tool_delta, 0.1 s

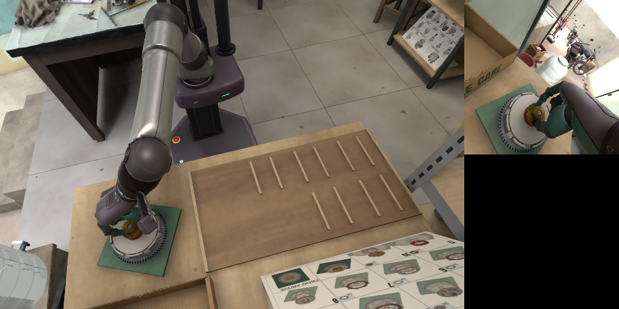R -276 600 195, 0 100 0, -95 -1 -31, 15, tips 8 27 124, 22 69 126, 7 45 63, -10 43 56, -22 42 51. Camera 689, -5 84 54, 100 6 0

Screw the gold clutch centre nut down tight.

R501499499500500500487t508499500i494498499m500498508r500499505l501497505
